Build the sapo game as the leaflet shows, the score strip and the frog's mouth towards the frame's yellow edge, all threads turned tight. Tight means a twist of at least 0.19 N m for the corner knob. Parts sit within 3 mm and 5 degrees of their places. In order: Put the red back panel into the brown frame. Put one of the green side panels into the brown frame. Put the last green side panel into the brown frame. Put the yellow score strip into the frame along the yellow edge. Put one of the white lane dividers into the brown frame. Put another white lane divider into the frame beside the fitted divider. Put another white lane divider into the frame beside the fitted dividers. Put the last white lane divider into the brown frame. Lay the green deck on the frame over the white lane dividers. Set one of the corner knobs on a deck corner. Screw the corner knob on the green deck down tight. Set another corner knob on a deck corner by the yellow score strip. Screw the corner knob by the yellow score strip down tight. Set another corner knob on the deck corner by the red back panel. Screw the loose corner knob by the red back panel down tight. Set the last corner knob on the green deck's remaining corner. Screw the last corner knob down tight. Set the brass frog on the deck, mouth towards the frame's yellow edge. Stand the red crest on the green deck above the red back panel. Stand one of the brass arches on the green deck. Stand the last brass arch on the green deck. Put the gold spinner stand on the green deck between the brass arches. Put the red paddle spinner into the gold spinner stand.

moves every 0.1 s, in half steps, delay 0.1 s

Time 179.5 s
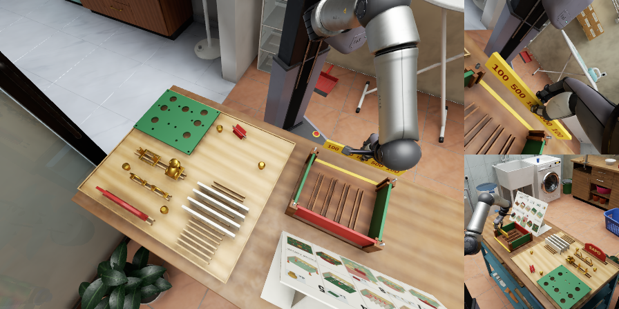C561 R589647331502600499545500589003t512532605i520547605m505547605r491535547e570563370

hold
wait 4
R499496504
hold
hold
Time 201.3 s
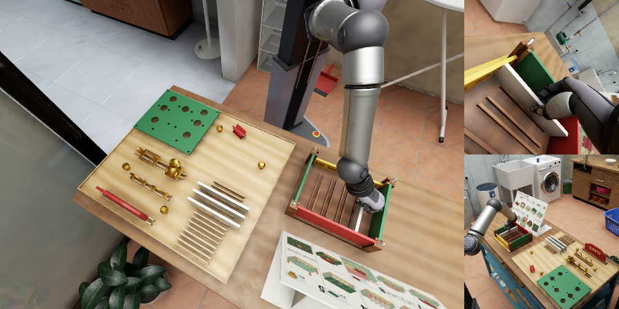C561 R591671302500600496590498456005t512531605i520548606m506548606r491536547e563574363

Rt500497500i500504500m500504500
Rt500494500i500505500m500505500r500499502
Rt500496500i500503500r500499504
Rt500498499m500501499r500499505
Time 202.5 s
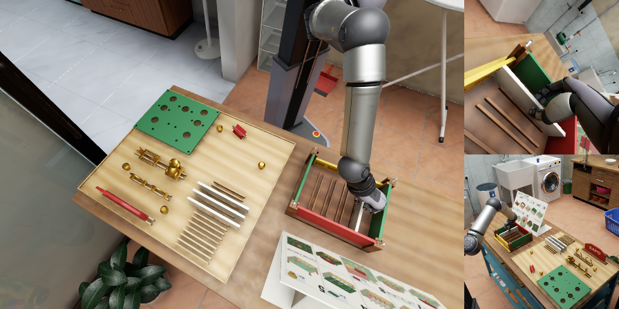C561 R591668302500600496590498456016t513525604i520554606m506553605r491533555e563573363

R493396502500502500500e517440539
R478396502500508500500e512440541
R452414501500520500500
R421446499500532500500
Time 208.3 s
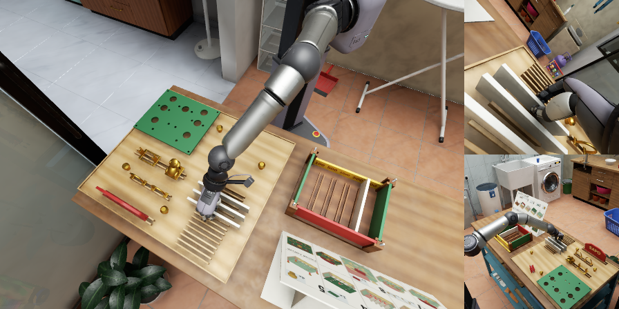C561 R479672297500600499451499413003t513531604i519546605m506546605r491533551e536592364

R504408501
R516394502502494501500
R538392506502484501500r500501498
R565404508500472500500
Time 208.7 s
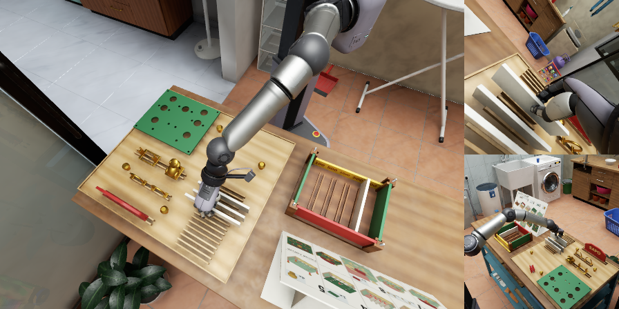C561 R480661297500600500452500412003t513531604i519546605m506546605r491534549e540585364

R590424511500460500500
R604440513500452500500
R613452512500448500500e530428533
R618460511500448500500
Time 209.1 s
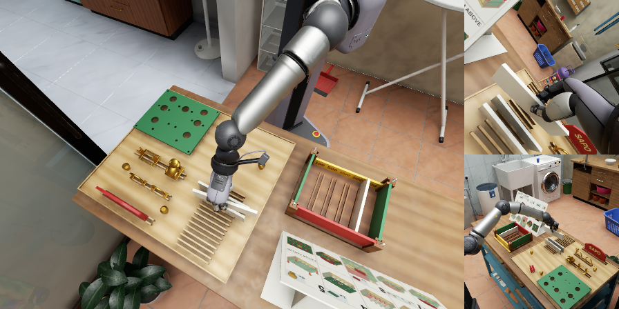C561 R491648299500600500468500405003t513531604i519546605m506546605r491535547e545572368

R618466511500448500500
R617472513500448500500
R617478513500448500500
R617486513500448500500
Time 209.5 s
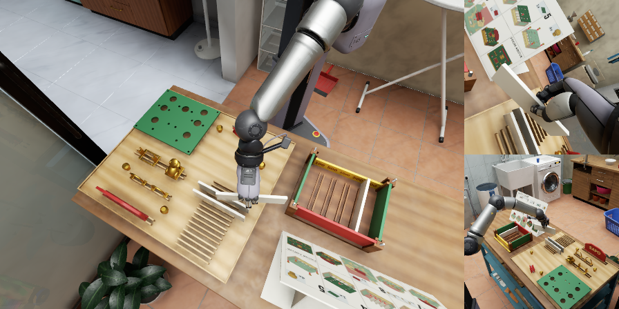C561 R509643300500600499495499400003t513531604i519546605m506546605r491535547e549562373

R620492512501448498500e521474519
R620496512501446498500
R620496512501446498500
R617498513500448500500
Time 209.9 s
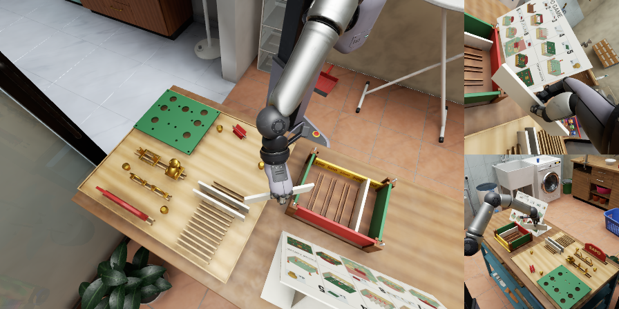C561 R527641302500600500523500403003t513531604i519546605m506546605r491535547e552557377

R617496513500448500500
R617498513500448500500
R617498513500448500500e526496499
R617498513500448500500e529498496
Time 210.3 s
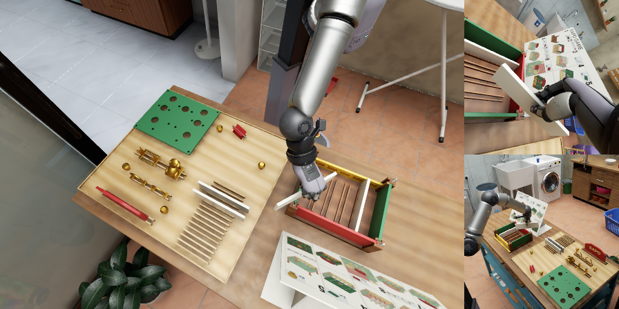C561 R545641304500600500549500413003t513531604i519546605m506546605r491535547e555554379

R617498513500448500500e533500493
R617498513501448498500e531504493
R617498513501448498500e531506491
R611508513501450498500e529512486
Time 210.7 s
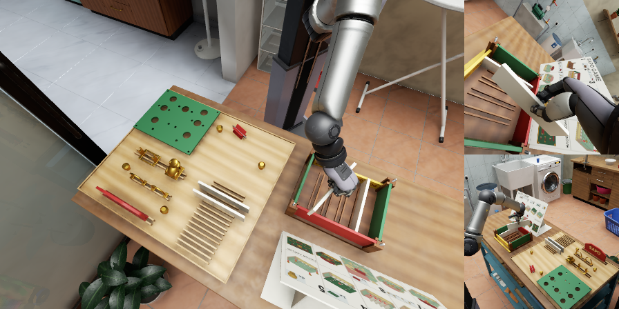C561 R563641306500600500572500430003t513531604i519546605m506546605r491535547e560554378

R603528512500454500500
R580546510500464500500
R551556507
R524550505
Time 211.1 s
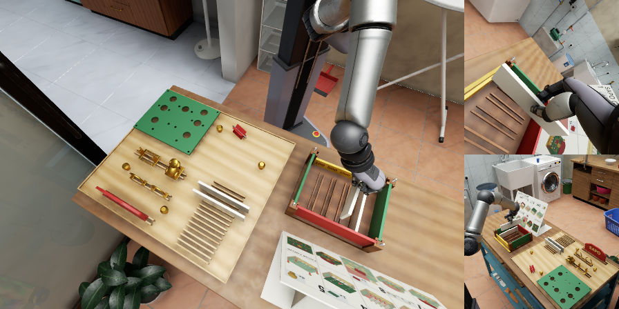C561 R579644307500600500587500450003t513531604i519546605m506546605r491535547e564556375

hold
R503514503
hold
R501500503
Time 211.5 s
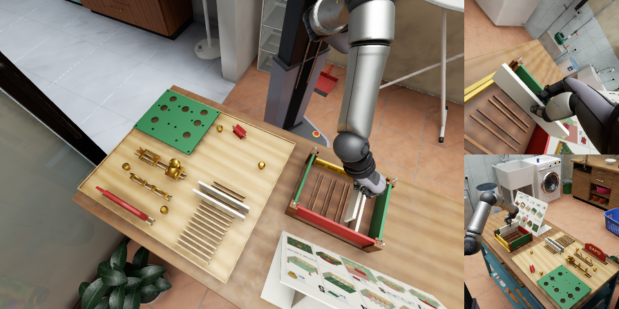C561 R582651307500600500589500454003t513531604i519546605m506546605r491535547e564560373

hold
Rt501516494i499491497m499491496r500501499
R499506502499500497500
R499522502497500497500
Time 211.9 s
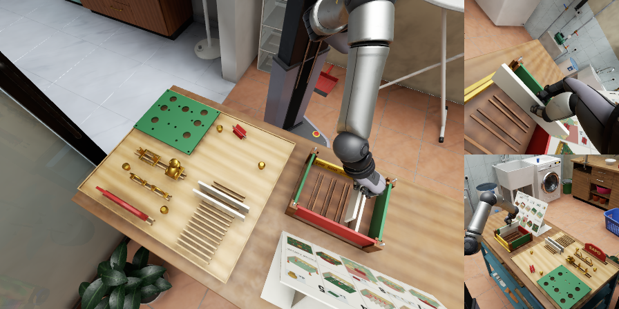C561 R582651308500600500589500454003t513531604i520546605m506546605r491536547e563560372

R499538502495500496500
R496550499493500495500
R497556497e476534478
R497556497
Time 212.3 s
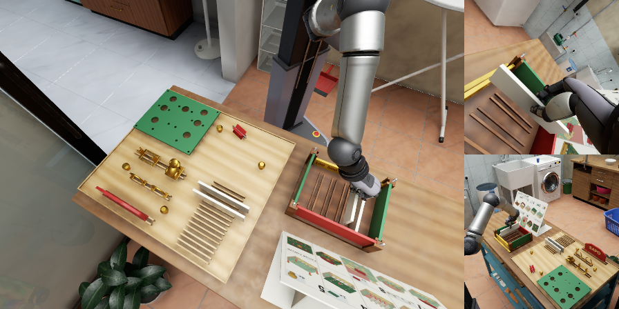C561 R582657307502600498589497454003t513530604i521545605m506546605r491536546e560562371

R500554500
R500548500
R501542503
R499534502
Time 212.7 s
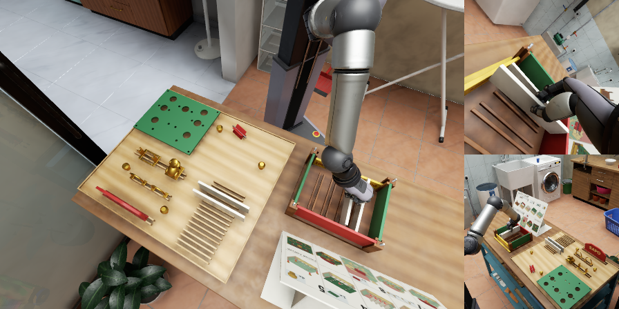C561 R582666307503600497589496454003t513530604i521545605m506546605r491536546e558568367

R501526503
R500522500
R500516500501500498500
hold
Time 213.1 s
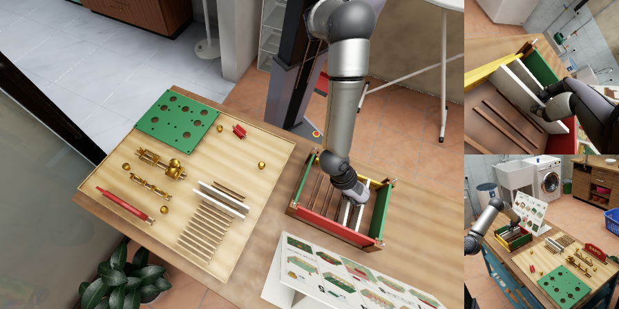C561 R582669307503600496589496454003t512530604i521545605m506546605r491536546e556571365

hold
R499510502502500501500
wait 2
Rt503516494
R499504502500502500500
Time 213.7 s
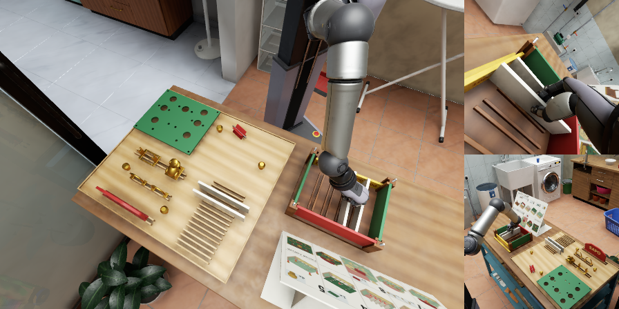C561 R582670307504600497589495454003t512531604i521545605m506546605r491536546e556572365

R499498502499504497500
R499492502495506496500
R499488502496508494500
R499488502495508496500
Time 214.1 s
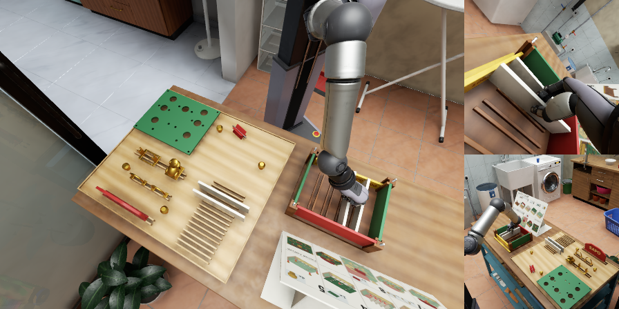C561 R581670307505600496588494452003t512530604i521545605m506546605r491536546e555572365

R501488503
hold
Rt504516494m498491495
hold
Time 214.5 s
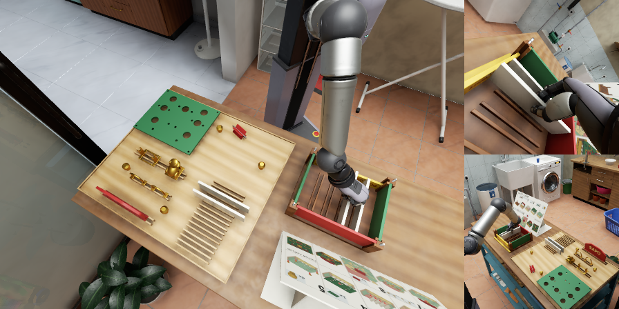C561 R581669306506600494586492450003t512530604i521545606m506546605r491536546e552571366

hold
R501500503499500502500
R501502503499500504500
R502510501
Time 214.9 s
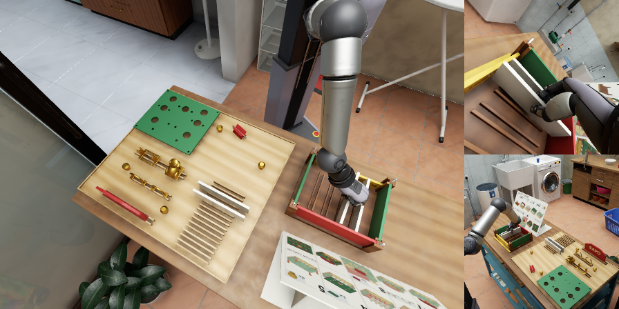C561 R581669306506600494586492450003t513530604i521546606m505546605r491536546e552571366

R502514501
R502518501502500501500
R502516501503500499500e505514491
R499516502e507512492
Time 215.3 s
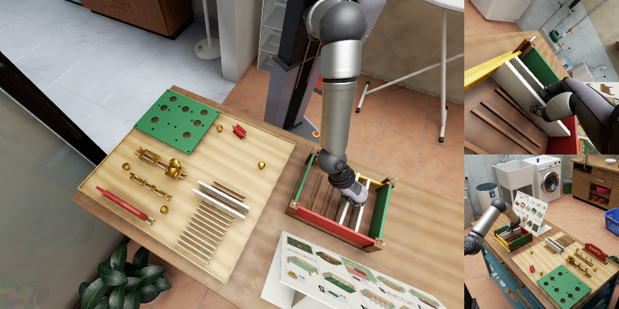C561 R581670306505600494586493450003t513530604i521546606m505546605r491536546e553572366

hold
Ri497491496m500492496
hold
hold
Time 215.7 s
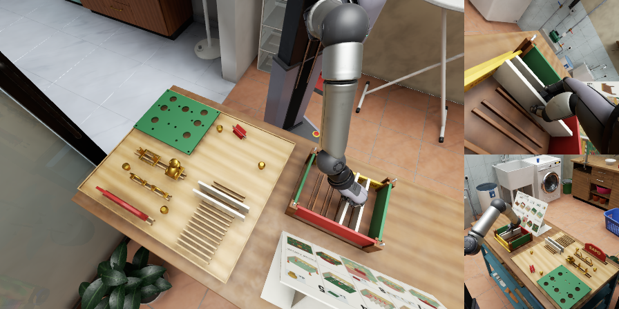C561 R581671306506600495586492450003t514530604i520545605m505546605r491536546e554573365

R501502503500496500500
R501494503497492501500
R501490503497490501500
R501486503497490501500
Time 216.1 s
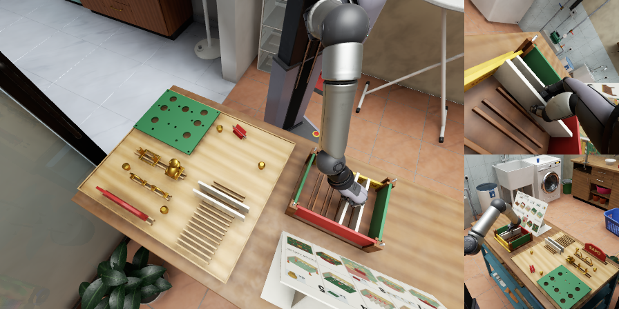C561 R581671306506600494587492452003t514530604i520546605m506545605r491536546e554573365

hold
Rt501517494m499493497
hold
hold
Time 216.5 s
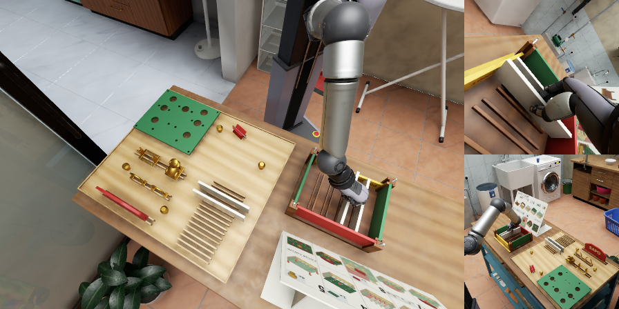C561 R581670306505600494589492455003t514530604i520546605m506546605r491536546e554572365

hold
R502500501499494502500
R502502501500492504500
R500508500500492504500
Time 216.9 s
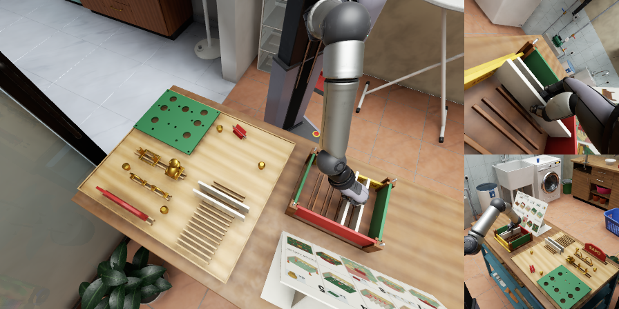C561 R581670306505600494590493456003t514530604i520546605m506546605r491536546e554572365

R500514500
R499518502
R499516502503498499500
R499510502
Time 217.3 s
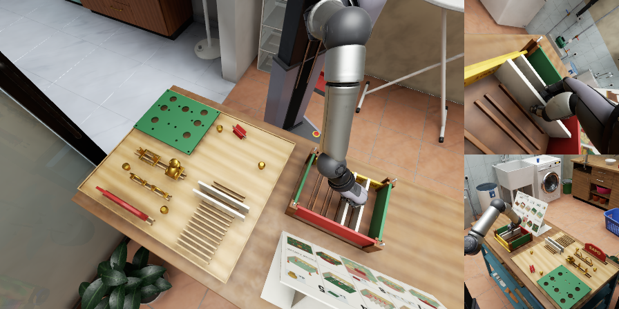C561 R581672306504600494591494459003t514530604i520546605m506546605r491536546e555573364

Rt500517493
R501502503
hold
hold
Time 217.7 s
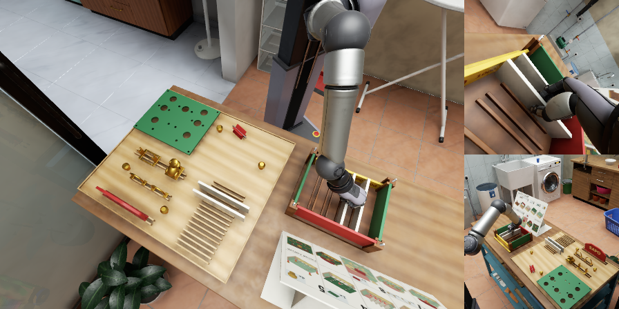C561 R581673306504600495591494459003t513530604i520546605m506546605r491536546e555575364

Rt500512496i499493498m499495498
Rt500504499i500498499m500498499
Rt500499500i500501500m500501500
Rt500498500i500502500m500502500
Rt500497500i500503500m500503500
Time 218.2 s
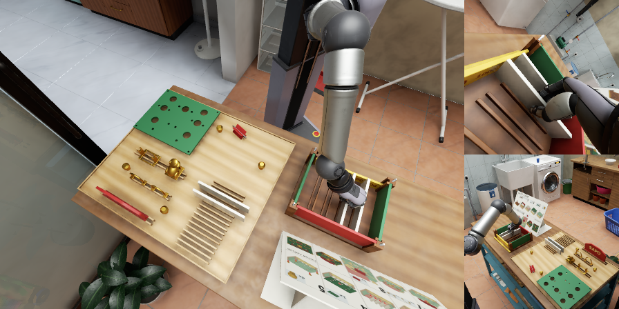C561 R581673306504600495591494459006t513529605i520547606m506547605r491536546e555575364

R502498501t500496500i500504500m500504500
Ri499505500m500505500r500499504
Rt500499500r500497505
Ri500502500r500498506
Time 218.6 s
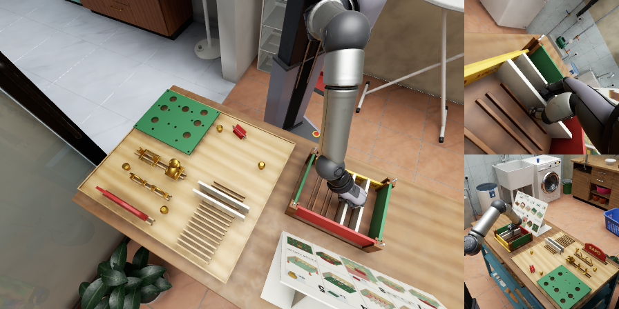C561 R581673306504600495591494459015t513525605i520552606m506552605r491535549e555575364

Rr500499505
hold
Rr500500502
R501494503
R501474503r500500501
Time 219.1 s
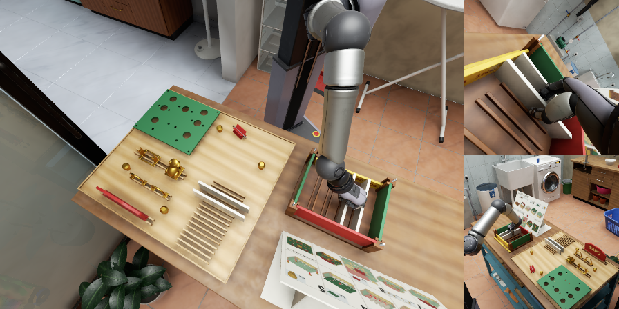C561 R581673306504600495591494459015t513525605i520553606m506553605r491534555e555575364

R501448503
R501420503
R497398501500502500500e522436537
R487388501500508500500
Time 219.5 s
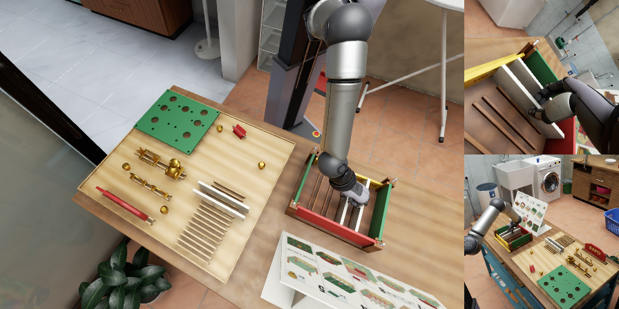C561 R581667306504600495591494459015t513525605i520553606m506553605r491534555e556571366

R471390502500514500500
R445418502502526501500
R420450501502538501500
R401478500504548501500
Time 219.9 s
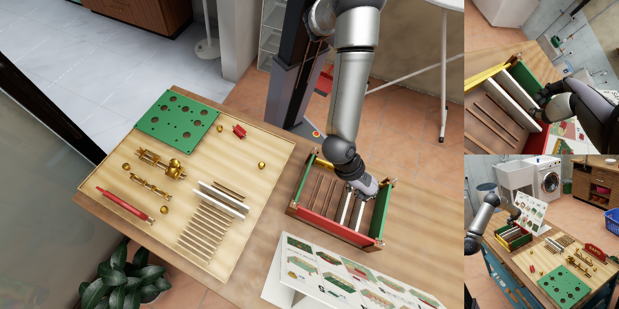C561 R578651306504600495588494454015t513525605i520553606m506553605r491534555e557560372

R395492500502552501500e470484521
R392496501502552501500
R392498501502552501500
R392498501501554503500
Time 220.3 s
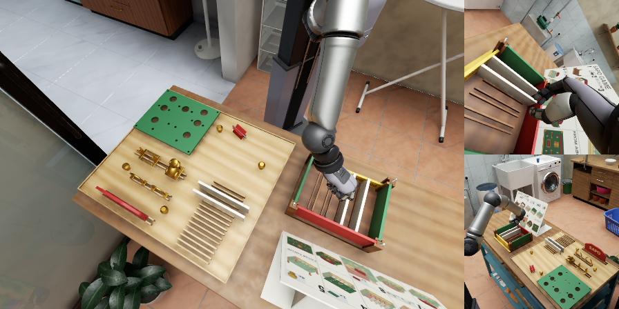C561 R562649306503600495573495432015t513525605i520553606m506553605r491534555e553557376

R390500500503554503500
R390500500501554503500
R390502500502554501500
R390504500502554501500e484508498
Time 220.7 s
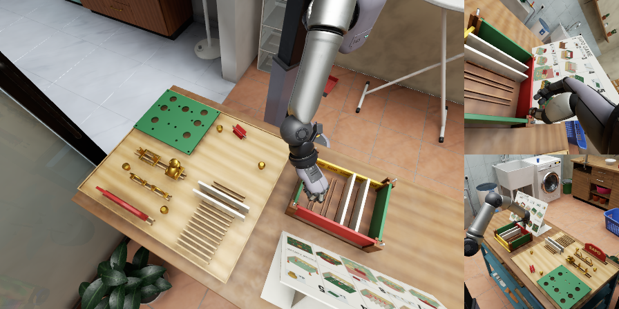C561 R545649305501600496551496414015t513525605i520553606m506553605r491534555e549556378

R390508500502552501500e488512491
R392512501502552501500
R392516501502552501500
R390520500502554501500
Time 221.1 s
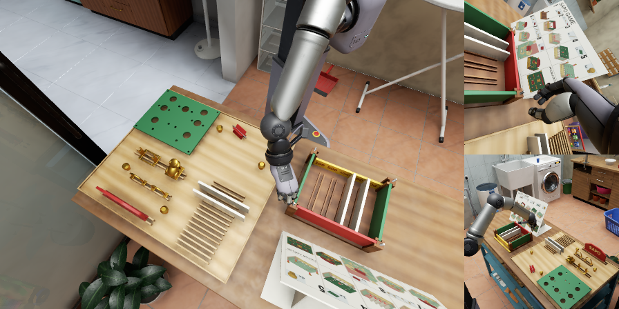C561 R528650305500600497525497403015t513525605i520553606m506553605r491534555e546558378

R391520498502554501500
R390522500502554501500
R391522498500554500500
R390522500500552500500
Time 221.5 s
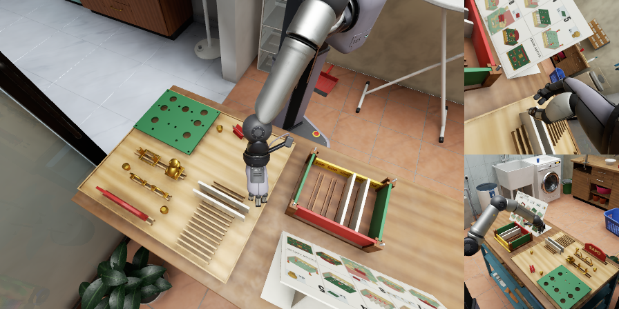C561 R511653305500600499496498400015t513525605i520553606m506553605r491534555e543562375

R390522500500552500500
R392522501502552501500
R399526501502550501500
R421536499502540501500
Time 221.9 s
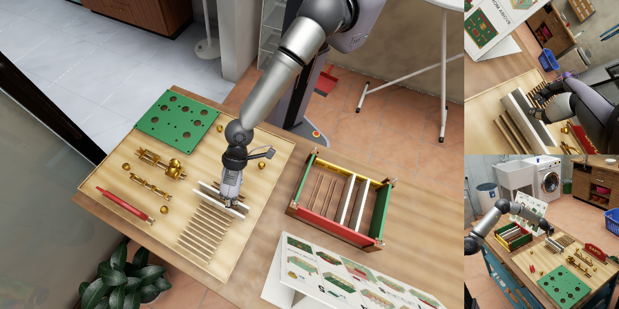C561 R493657304500600499469499405015t513525605i520553606m506553605r491534555e542570370

R448544501500526500500e488560476
R474536501500514500500
hold
R497506501
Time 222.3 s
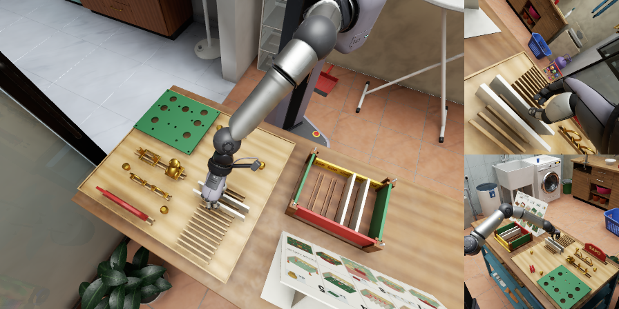C561 R483663304500600500452500412015t513525605i520553606m506553605r491534555e541579366

hold
hold
hold
R501516503
R502532501
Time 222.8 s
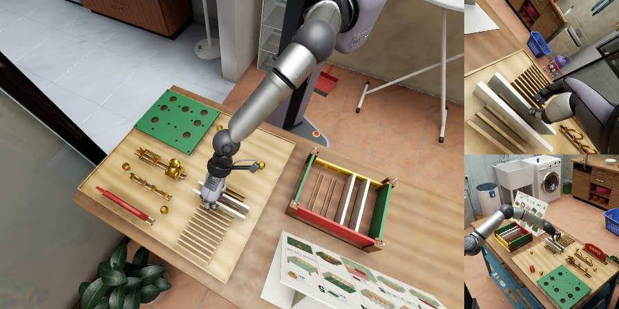C561 R483664304500600500452500413015t513525605i520553606m506553605r491534555e540580365

R502544501
R502544501
R501532503
hold
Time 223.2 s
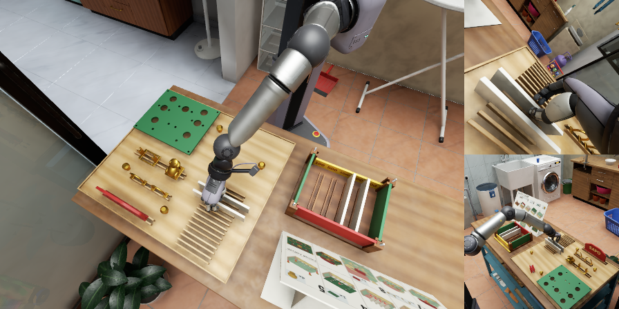C561 R483670304500600500452500413015t513525605i520553606m506553605r491534555e538583365

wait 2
Rt499500500
hold
Rt499504500i500494500m500496500
Rt500505500m500495500
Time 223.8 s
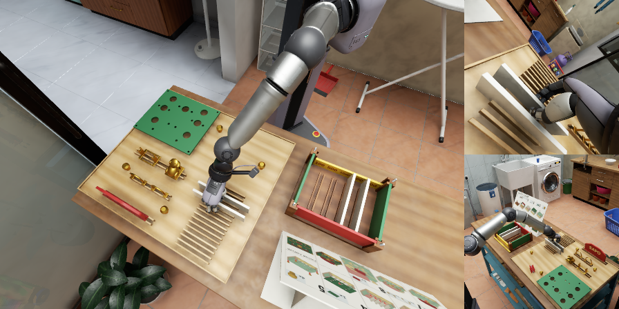C561 R483672304500600500452500412015t513526604i520553606m506553605r491534555e537584365

Rt500505500i500493500m500495500
Rt500505500i500493499m500495500
Rt500500499i500498499m500495500
R502498501t500503499i499497499m500499499
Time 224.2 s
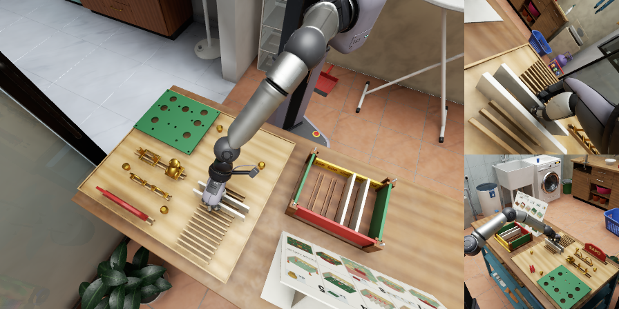C561 R483672304500600500452500413006t512529605i521547606m506548606r491534555e537584365

Rt501510497i498495498m499498498r500500499
Rt502517495i498492498m499495497r500500497
Rt502519492i498490496m499493496
Rt502518493
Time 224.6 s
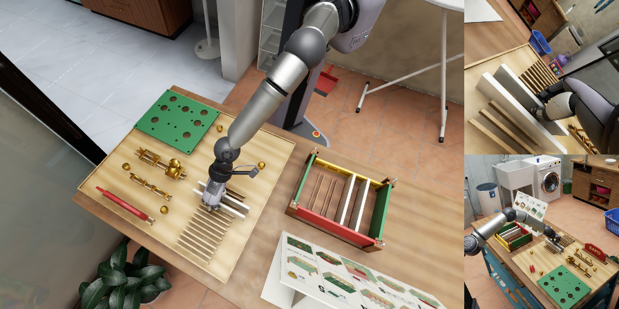C561 R483672304500600500452500413004t512530605i520546606m505547605r491534554e537584365

R502492501i497489495m500492496r500500498
R501474503i497489496r500500498
R501448503r500500498
R501420503r500500498
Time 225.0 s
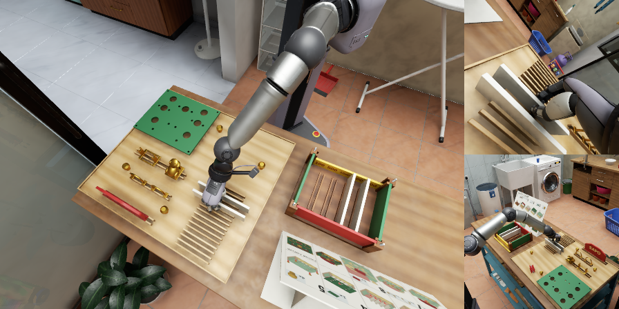C561 R483672304500600500452500413003t512531604i520546606m506546605r491534551e537584365

R507400503500498500500
R526394504500488500500i497490496r500501498
R549400506500476500500e539430522
R572418509500464500500e531428529
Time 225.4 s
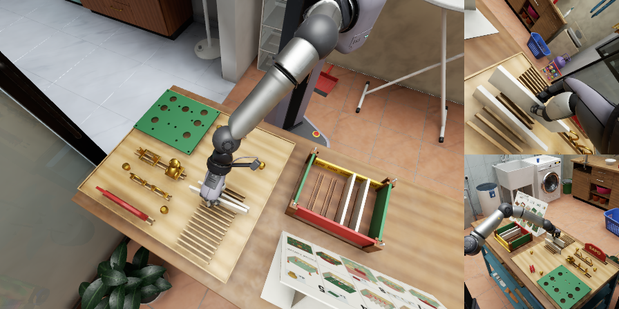C561 R483659304500600500453500412003t512531604i520545606m506547605r491534549e542576367

R589438509500456500500r500501499e526432534
R597452510500450500500e520438536
R601460509500448500500e519446535
R601462509500446500500e519450533
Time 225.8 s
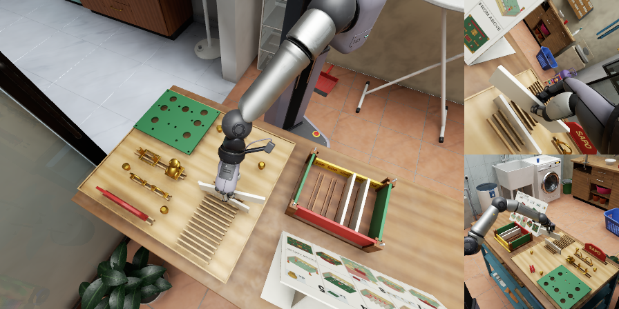C561 R495648305500600500472500404003t512531604i520546606m506547605r491535548e546565371

R603464510500446500500e517456533
R603470510500448500500e517462528
R603480512500448500500e514470525
R603488512500448500500e512476520
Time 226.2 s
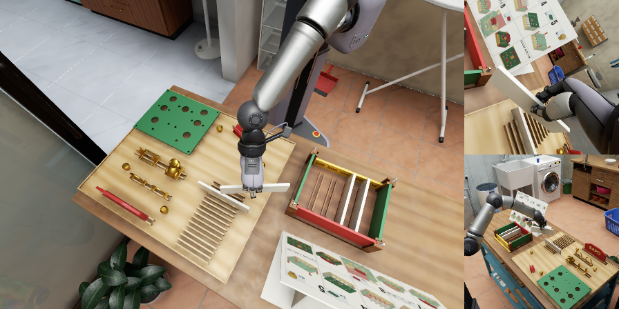C561 R511642307499600500501500400003t512531604i520546606m506547605r491535548e549557377

R603494510501446498500e511482517
R603496510501446498500e510486513
R603496510501448498500e511488511
R603498510500448500500e512490507
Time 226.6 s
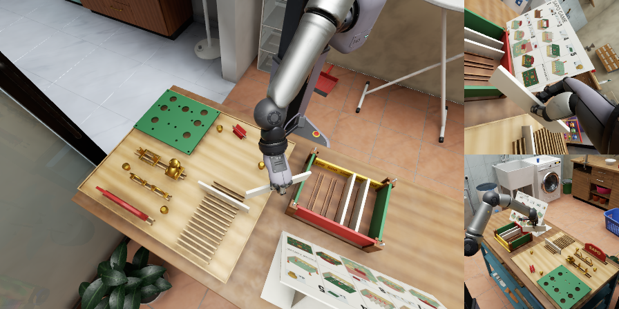C561 R527641308500600500529500404003t512531604i520546606m506547605r491535548e551554380

R605498511500448500500e516492504
R603498510498448499500e516496502
R603498510498446499500
R603498512500448500500
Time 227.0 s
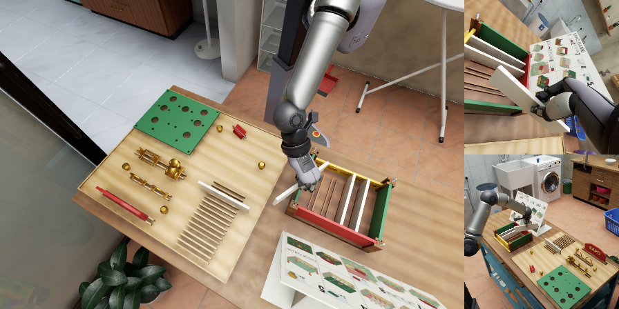C561 R543641310499600500554500416003t512531604i520546606m506547605r491535548e554552381

R603496512500448500500
R603496512500448500500
R601500511501448498500
R591518510501454498500e521516478
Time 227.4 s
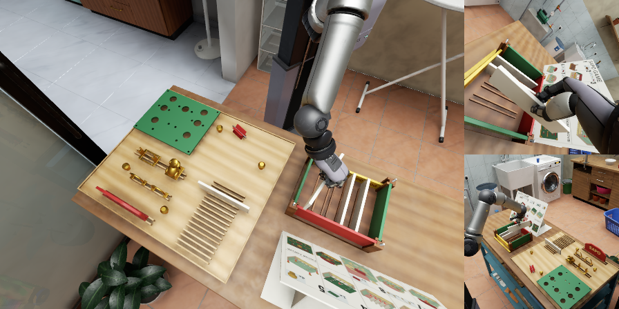C561 R558641311499600499575500434003t512531604i520546606m506547605r491535548e557552381

R574538507500462500500t504518493r500501499
R552552505500474500500
R528556505
R511542504
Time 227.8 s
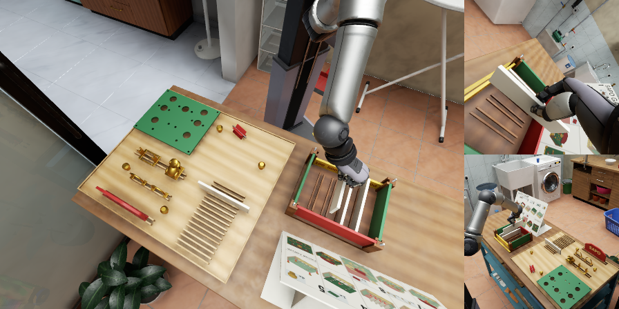C561 R571646312500600500588500453003t512531604i520546606m506547605r491536547e560555377

R503522503
hold
hold
hold
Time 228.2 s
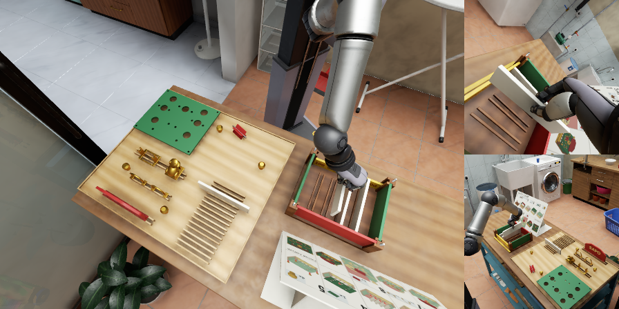C561 R572651312500600500589500455003t512531604i520546606m506547605r491536547e559558375

R501514503499504497500
R499532502500508494500
R498548499498510493500
R498556495498510495500
